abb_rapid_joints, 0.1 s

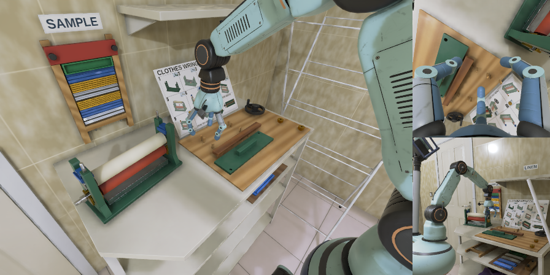R joints 2 21 96 1 54 -6, 498 -14 142, 3 1 -100, 100 6 3, 78, tips 0 -47 146, 41 24 147, -41 23 147. Torso joints 266. Base. Camera 102 371 524, 57 -56 -60, -68 -73 3
MoveAbsJ [2.0,20.5,95.9,1.4,53.6,-6.3], vmax, fine, tool0;
g_MoveTo 78.3;
Set_thumb [0.0,-47.2,146.5];
Set_index [40.9,23.6,146.8];
Set_middle [-40.8,23.3,147.0];
Set_torso [265.8];
Set_base [0.0,0.0,0.0];

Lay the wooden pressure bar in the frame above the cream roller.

MoveAbsJ [7.5,22.7,95.1,1.5,53.3,-11.3], vmax, fine, tool0;
g_MoveTo 78.9;
Set_thumb [0.0,-46.9,146.4];
Set_index [42.0,22.9,146.8];
Set_middle [-41.1,23.6,147.0];
Set_base [0.0,-0.1,0.0];
